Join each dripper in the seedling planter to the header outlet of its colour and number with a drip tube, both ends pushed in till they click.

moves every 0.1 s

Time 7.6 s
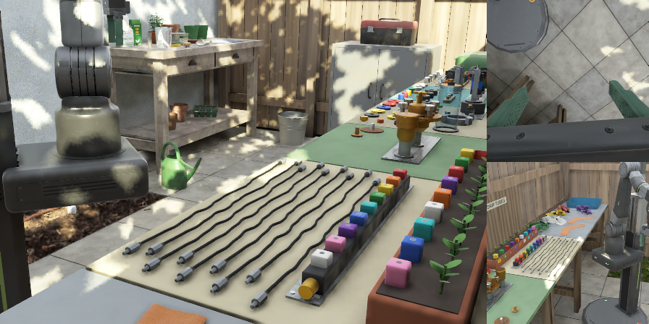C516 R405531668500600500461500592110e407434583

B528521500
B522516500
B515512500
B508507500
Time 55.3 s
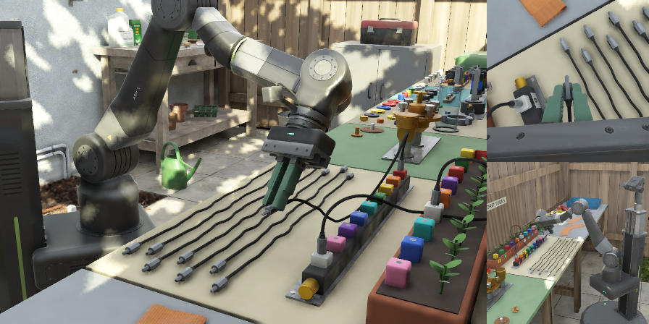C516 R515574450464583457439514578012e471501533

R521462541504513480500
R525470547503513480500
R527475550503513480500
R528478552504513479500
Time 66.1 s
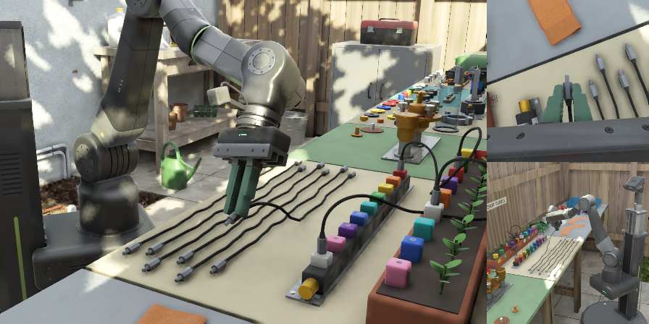C516 R500575437478585452426518565012e457494533

R525457519510516476500
R531461516510516476500
R537467512509516476500
R543475506509516477500
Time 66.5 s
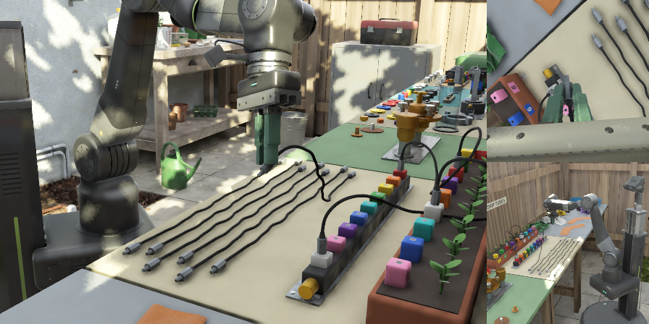C516 R513556444503595469456529585012e455492535

R547482502509516476500
R551488498509516476500
R552491497509516476500
R553496495509516476500
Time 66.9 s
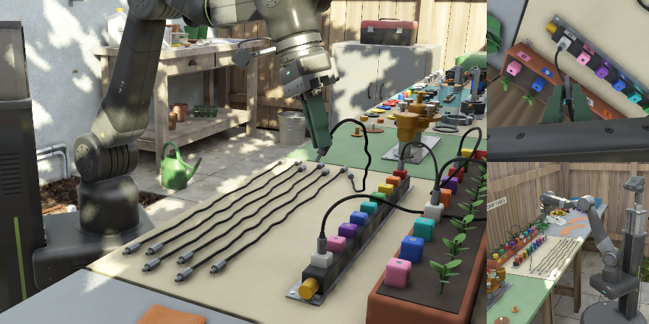C516 R535550444529593478487526596012e460496530

R551501493509516476500
R548509490509516476500
R545516489508516476500
R539523488507515478500
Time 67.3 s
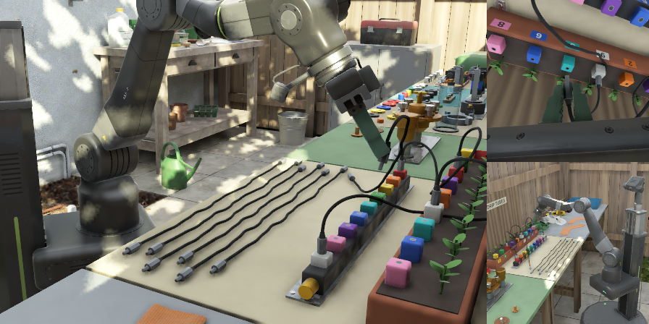C516 R556553440555581480517512598012e466501525

R533527488506512482500
R526527489505508488500
R518525492502505493500
R510520496501503496500
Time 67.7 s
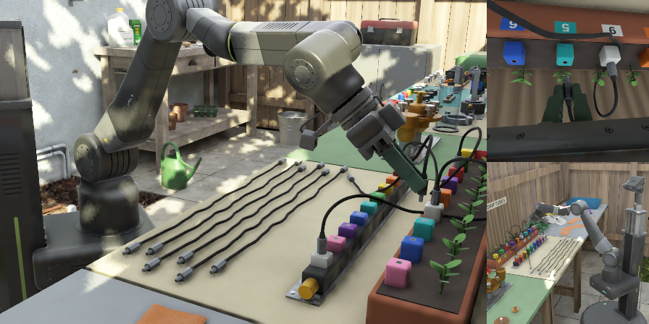C516 R568564436567571478531501595012e471506521

R504513498
R500506499
R499502500
hold
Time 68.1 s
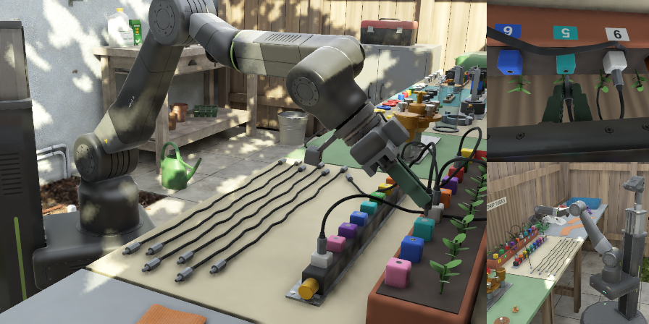C516 R569568435567570477532500595012e472507520

hold
R499502501
R498504501
R498507500
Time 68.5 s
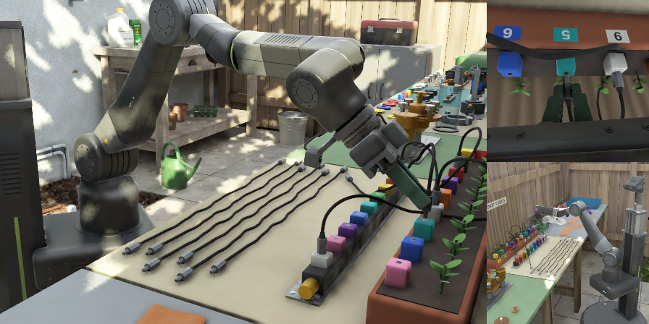C516 R569569435567570477532500595012e472507520

R499509500
R500512501
R499515501
R500519501
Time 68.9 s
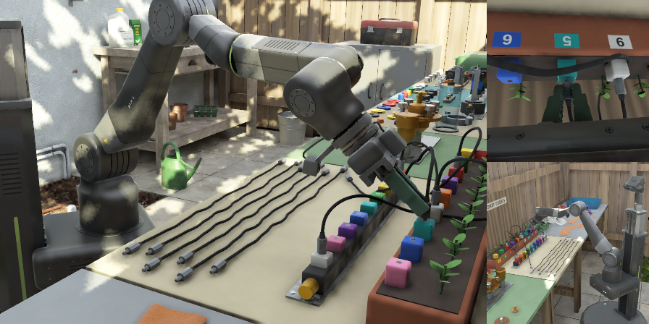C516 R569571435569569477532500595012e472507520

R500524501
R500526501
R499525501
R499520501
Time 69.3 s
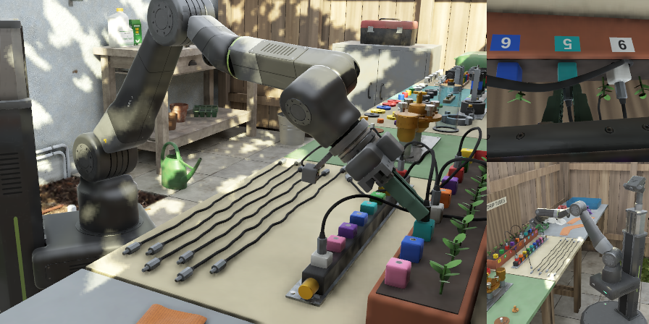C516 R569573435570567476532500595012e472507519

R499512501
R499504501
R499497501
R499496501
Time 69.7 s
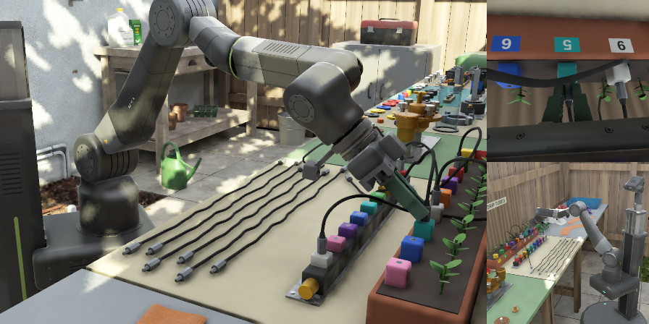C516 R569573435569569477532500595012e472508519

hold
R499496501
hold
R499496501499500500512
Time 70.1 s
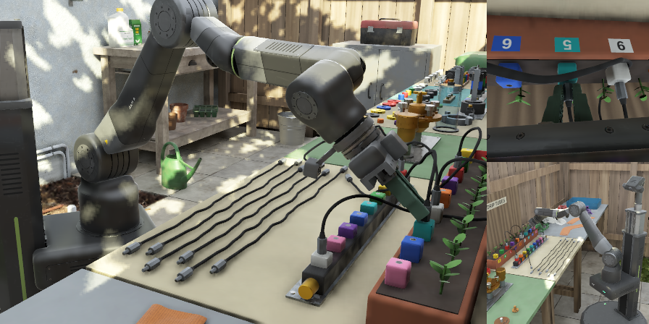C516 R569573435567571478532500595012e473508519

R499497501
hold
R499498501
R498501501
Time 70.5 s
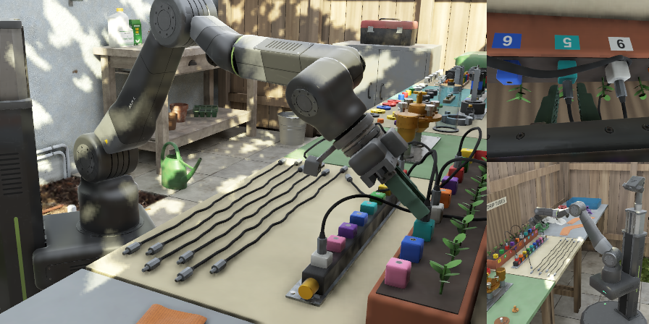C516 R569572435567570477532500595024e472508520

R497500501
R494494503
R489486506501500500500
R484480510503502502500
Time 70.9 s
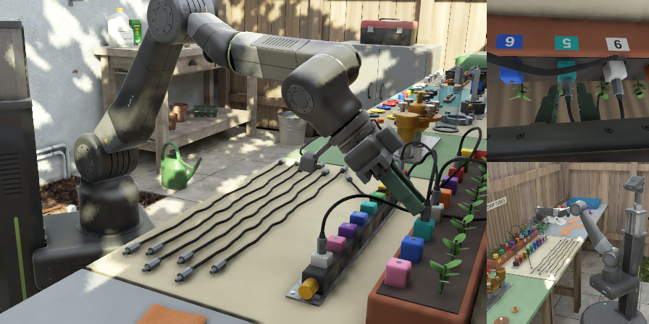C516 R567570436567571477532500595024e470506521

R481471517506504504500
R479465526509506506500
R478464535512508509500
R478468542514510511500
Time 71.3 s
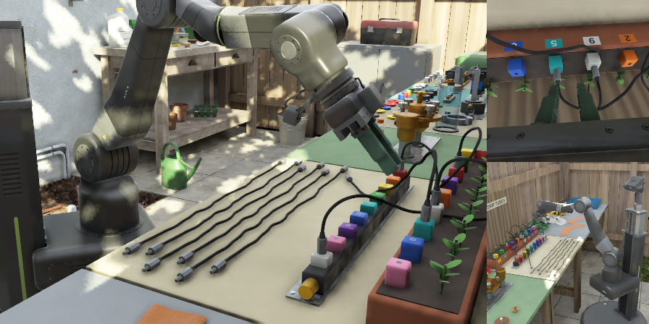C516 R558557446559579481540491591024e464498529

R480477548516511512500
R481486554517512513500
R483496558517512513500
R484503562517512513500
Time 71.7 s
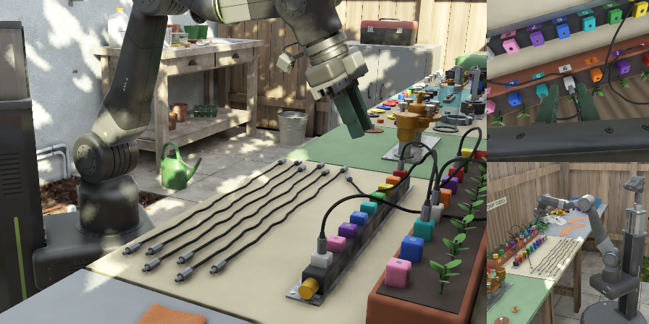C516 R550550468541591492558480579024e460493538

R485506563517512512500
R486508563517511512500
R492509562518511512500
R500512561518512513500
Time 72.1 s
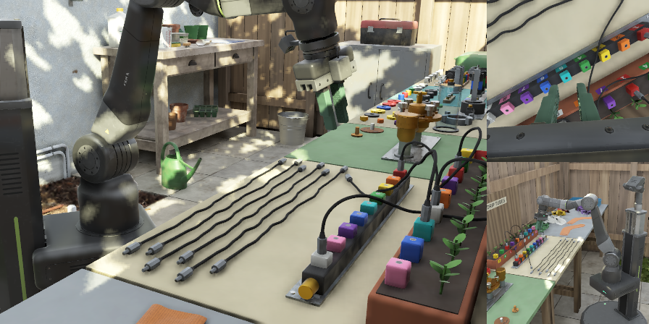C516 R545553491527596507572475565024e457490546

R510515559517512513500
R518518558517511513500
R525519556518511512500
R528520555518512512500
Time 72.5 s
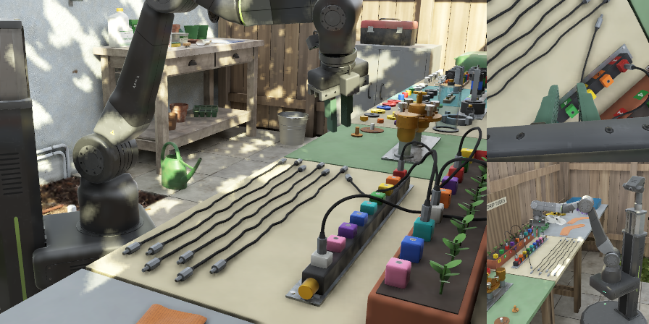C516 R551560518510595530588477542024e466493548

R528521555517512512500
R526522553517511512500
R522526548517512511500
R517532542517512511500
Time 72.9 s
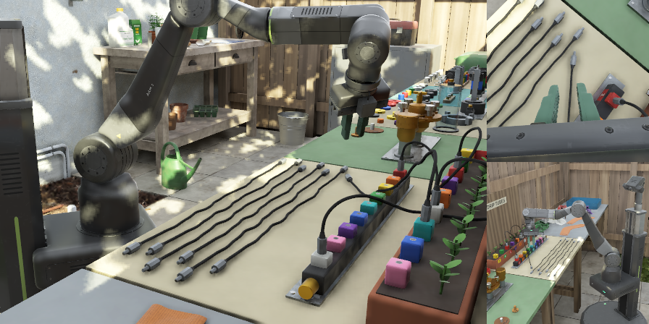C516 R562570540501586551597486521024e479500549

R510537535517511511500
R504540528515510510500
R501537520511508507500
R499531515508506505500
